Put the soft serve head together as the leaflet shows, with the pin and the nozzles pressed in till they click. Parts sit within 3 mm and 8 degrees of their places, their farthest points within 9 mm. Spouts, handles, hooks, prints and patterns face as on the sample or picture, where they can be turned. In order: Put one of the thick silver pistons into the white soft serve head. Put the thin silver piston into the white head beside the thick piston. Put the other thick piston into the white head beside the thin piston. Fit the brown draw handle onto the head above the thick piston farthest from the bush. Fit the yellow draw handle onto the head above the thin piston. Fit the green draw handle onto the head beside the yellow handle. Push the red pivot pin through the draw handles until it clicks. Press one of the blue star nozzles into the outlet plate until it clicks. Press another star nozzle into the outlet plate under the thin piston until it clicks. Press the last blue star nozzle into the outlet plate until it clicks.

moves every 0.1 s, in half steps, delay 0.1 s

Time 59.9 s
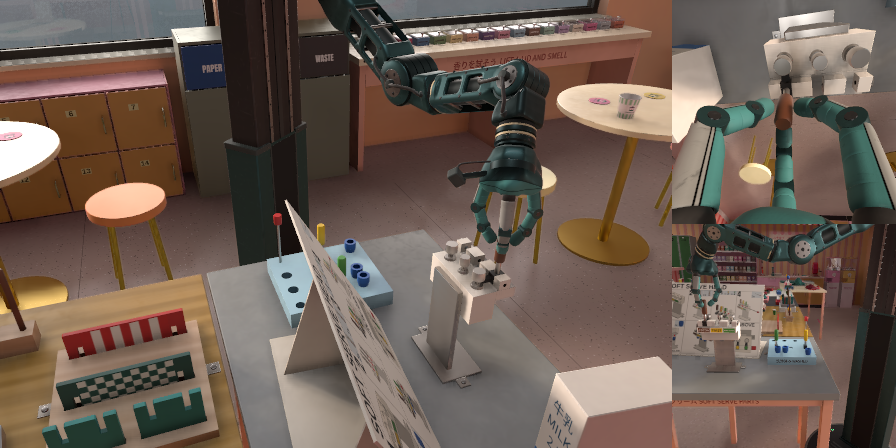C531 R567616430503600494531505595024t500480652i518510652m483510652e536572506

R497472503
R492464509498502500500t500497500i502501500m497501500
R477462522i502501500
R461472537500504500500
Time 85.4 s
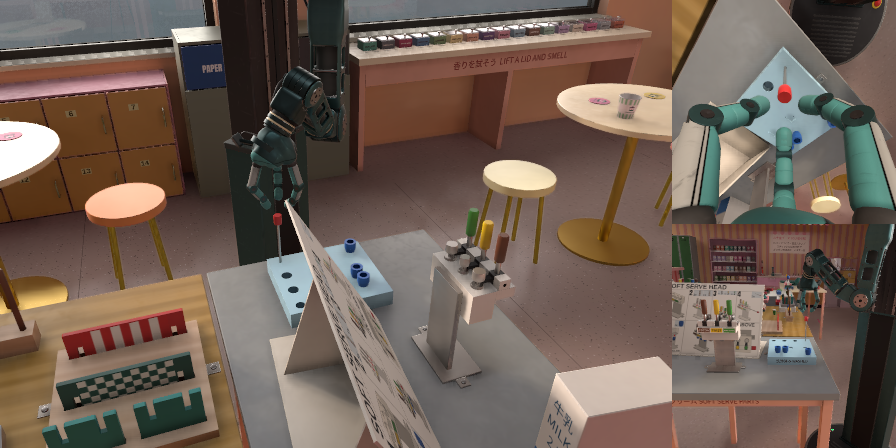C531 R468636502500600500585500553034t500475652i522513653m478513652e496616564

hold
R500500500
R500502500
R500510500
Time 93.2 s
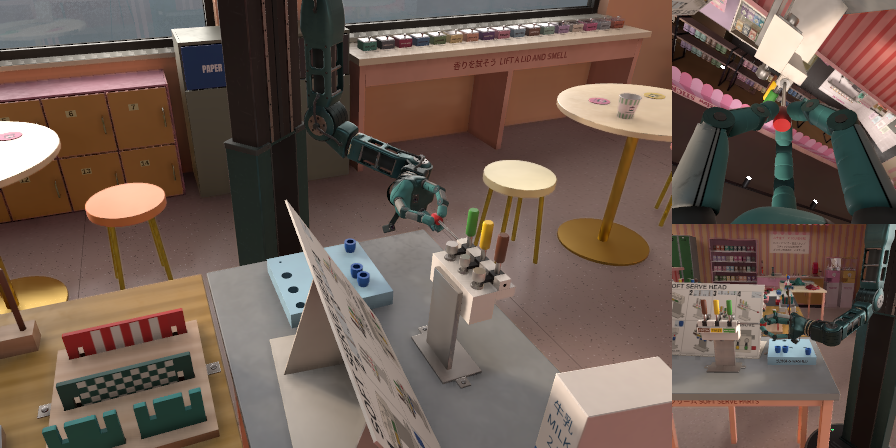C531 R551636479531496405595505531011t500485651i511506651m487507651e495616570

R511500470m526483480
R509500477500500500500m526483480
Rm526483480
Rm526483480
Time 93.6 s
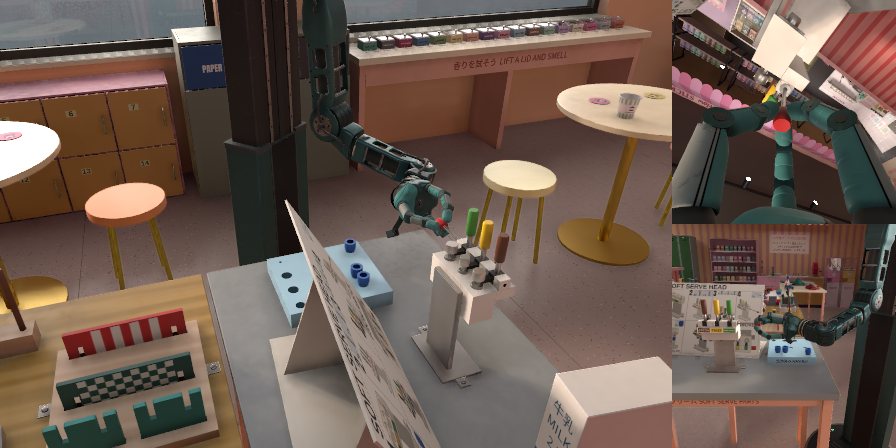C531 R552636474531496405595505531011t500485651i511506651m487507651e499616567

Rm526483480
R504500493m526483480
R506500483m526483480
R511500470m526483480
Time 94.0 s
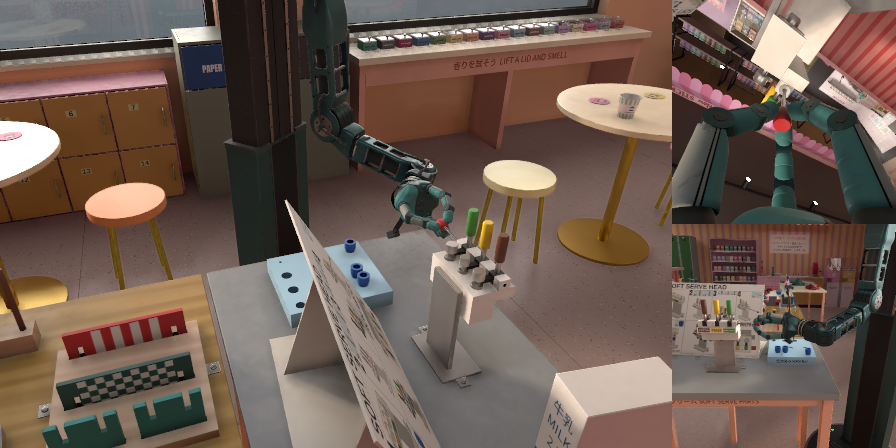C531 R552636474531496405595505531011t500485651i511506651m487507651e499616567

R516500454500502500500m526483480
R520502447502502502500m526483480
R517500448t500521487m526483480
R516500454m526483480
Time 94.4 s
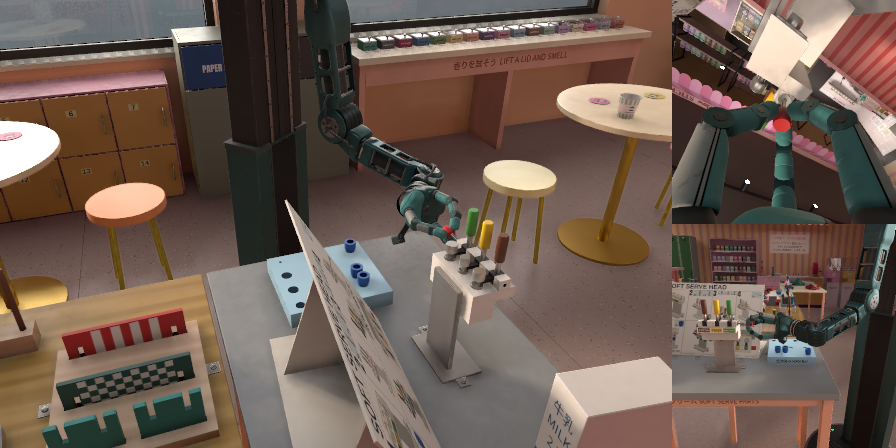C531 R555636467530497405595506530011t500485651i511506651m487507651e504615564

R512500462m526483480
R511500468m526483480
R510500473m526483480
R507500479m526483480
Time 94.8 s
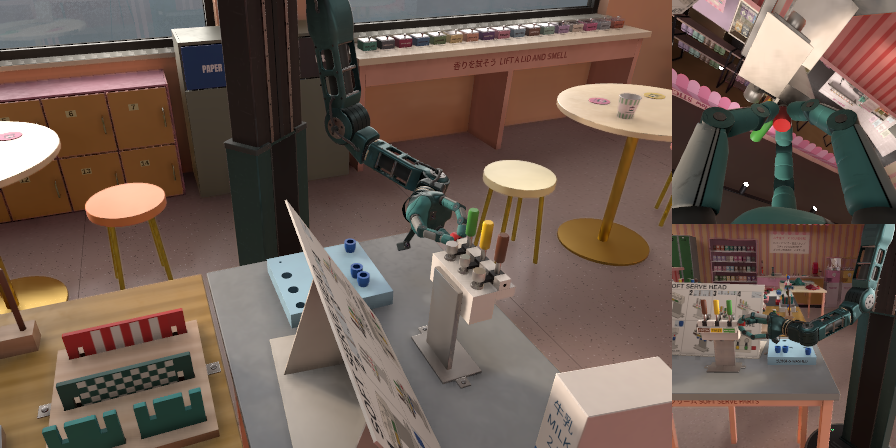C531 R557636461530497405595506530011t500485651i511506651m487507651e508614560

R506500483m526483481
Rm526483481
Rm526483481
Rm526483481
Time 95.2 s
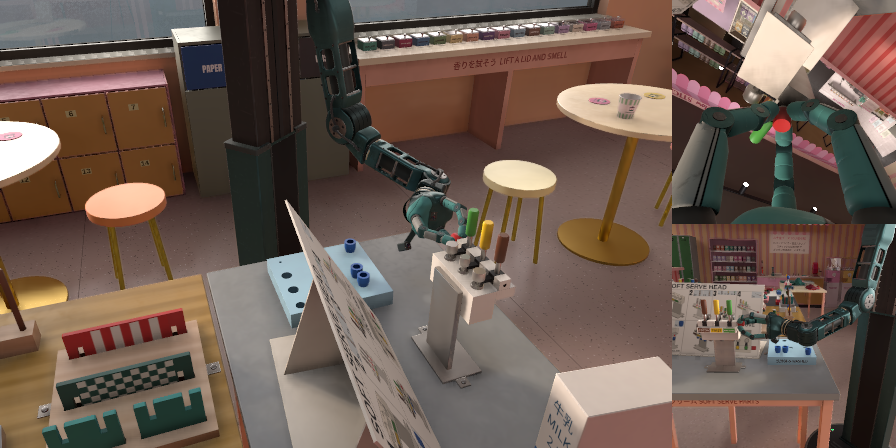C531 R557636461530497405595506530011t500485651i511506651m487507651e509614559

R505500485m526483481
R504500489m526483481
R501500494m526483481
R500500498m526483481
R500500502m526483481
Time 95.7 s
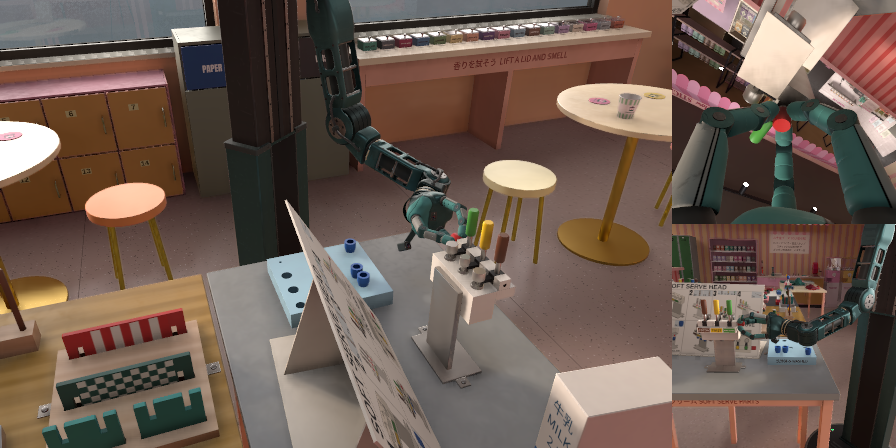C531 R557636461530497405595506530011t500485651i511506651m487507651e508614559

R497500503m526483481
Rm526483481
Rm526483480
Rm526483480
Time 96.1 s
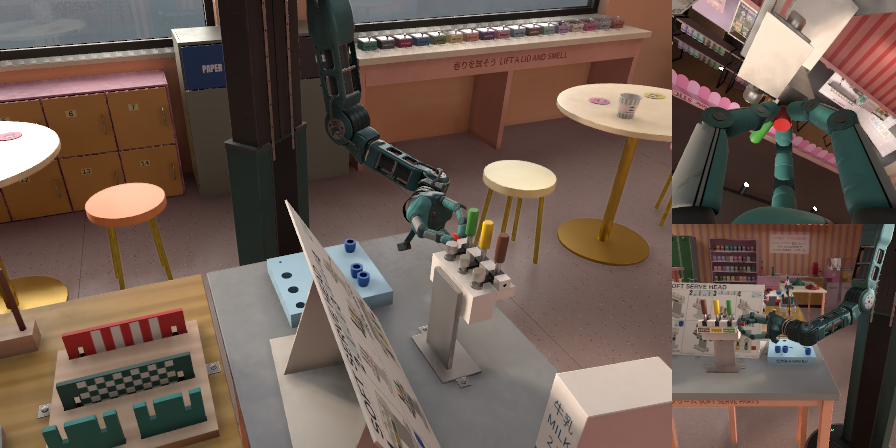C531 R557636461530497405595506530011t500485651i511506651m487507651e508615560

Rt500516491i481489487m520486486
R498500502t500506497i493496496m507495496
R500500500t500499500i501500500m499500500
Rt500499500
Rt500499500i501501500m499501500
Rt500499500
hold
Rt500500499
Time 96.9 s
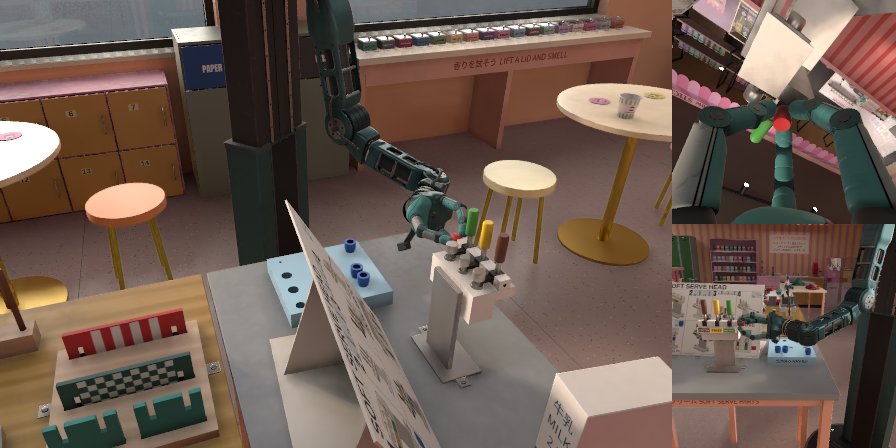C531 R557636461530497405595506530017t500482652i513507652m484509652e508614560

R500500500m500500499
Rt500501500
hold
Rt500501500
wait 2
R496500507t500496500i505503500m497502501
R495500515t500494501i507504500m496502501
R490502528
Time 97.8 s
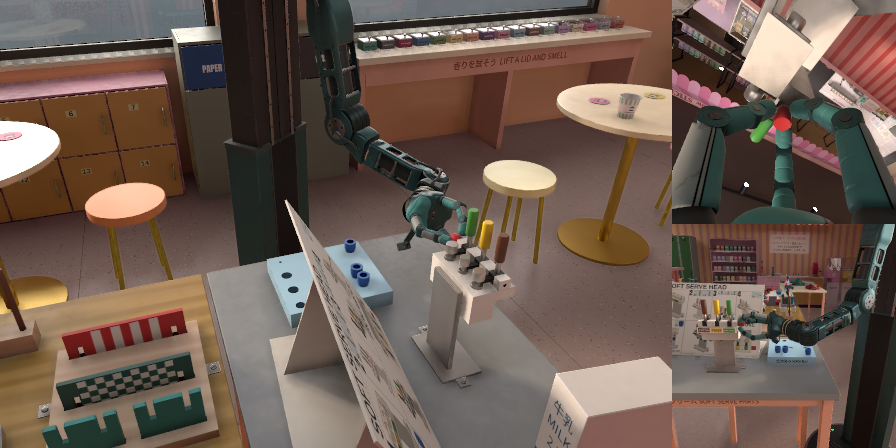C531 R556636462530497405595506530021t500481651i515509652m483510652e508615560

R482502537504500501500t500497501i504502501m497502501
R469502540512500503500t500493501i507504501m493504501
R453502537519500506500t500493500
R438504523527500508500i505503500m495503500
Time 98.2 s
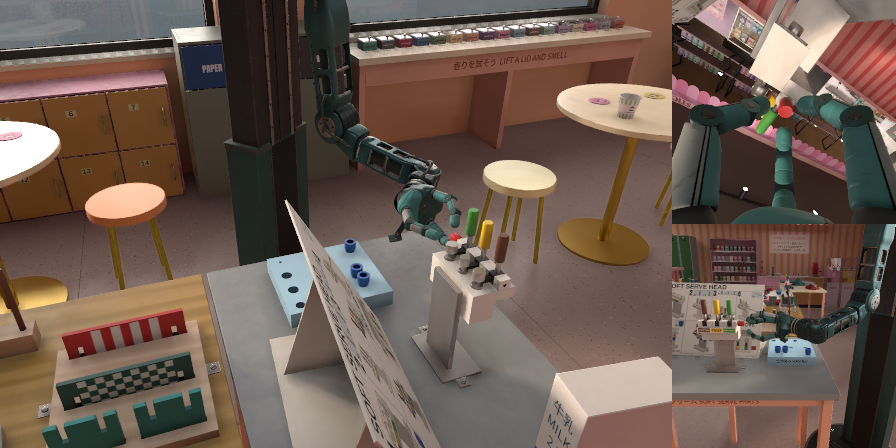C531 R552636469530503405595505530036t500473653i523513653m477513653e502615565

R427504509532500511500t500498500
R419504497536500512500
R414504492536500512500
R409502493533500509500
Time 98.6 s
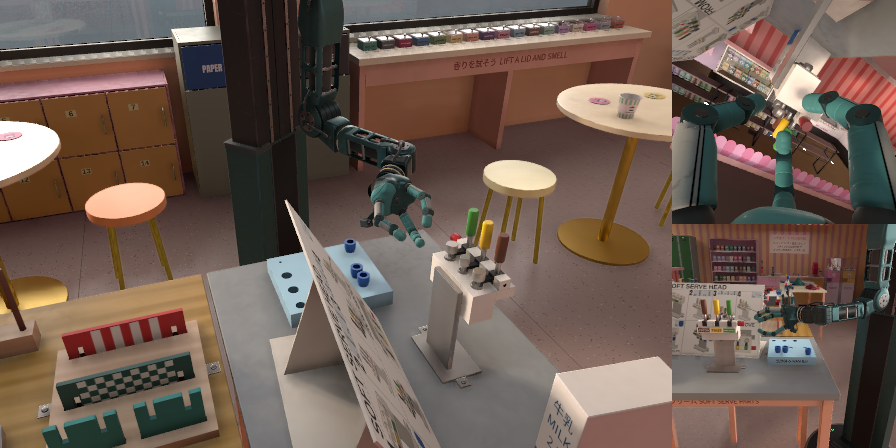C531 R536638471529527408595505532044t500470652i526515653m474515653e491615574

R407502494531500509500
R408502501528500510500
R411502505526500512500
R411504514526500512500
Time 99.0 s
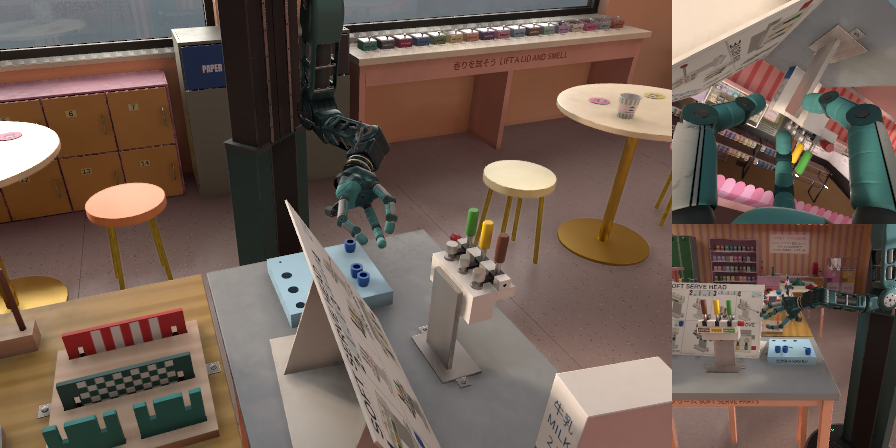C531 R518639470528548417594504533044t500470652i526515653m474515653e489614583

R414504520524498511500
R415506533522498513500
R418508546521498515500
R427508552519498514500
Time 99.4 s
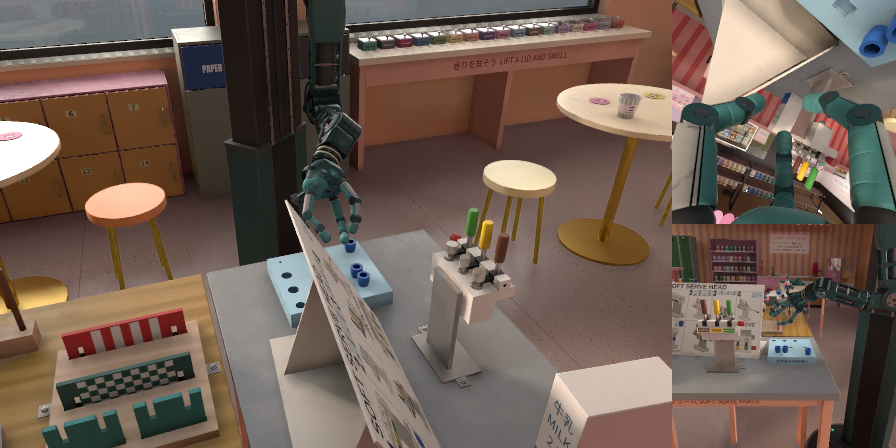C531 R500640475524563426593506536044t500470652i526515653m474515653e493613589

R438506550518500512500
R457502540512500509500
R474500527507500506500
R487500514
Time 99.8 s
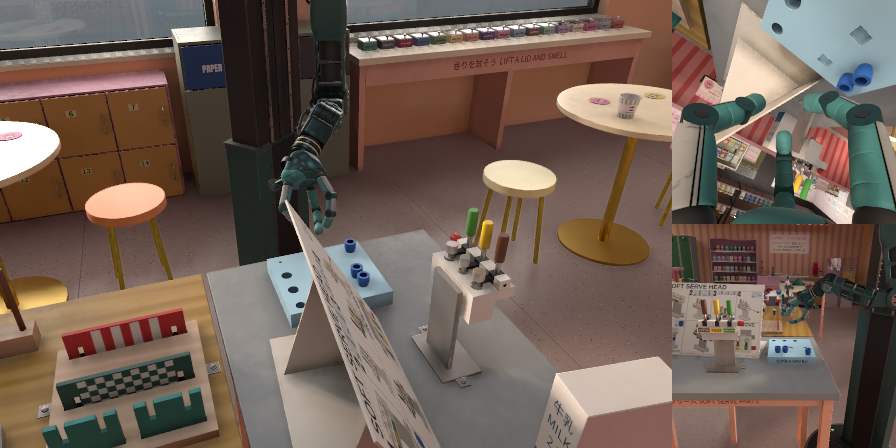C531 R488641485520572433592509537044t500470652i526515653m474515653e498612594

hold
hold
hold
B499500502
B498500509
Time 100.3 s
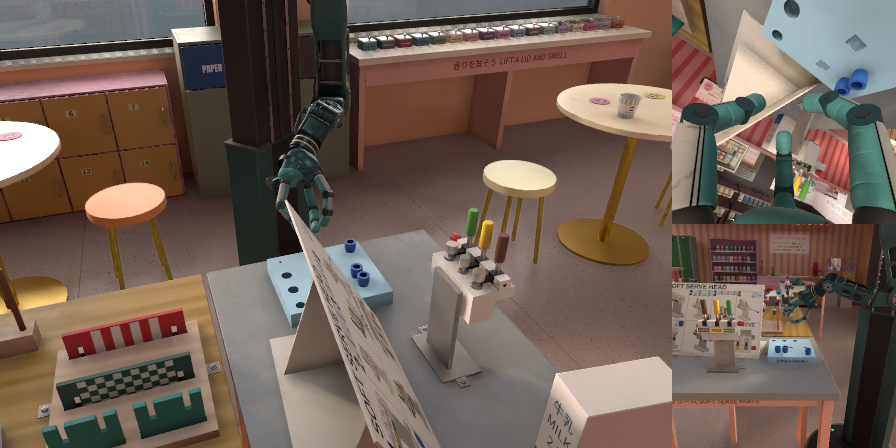C531 R487641486519572434592509537044t500470652i526515653m474515653e500611596

B496500519
B493500530
B491500540
R499500502 B489499550
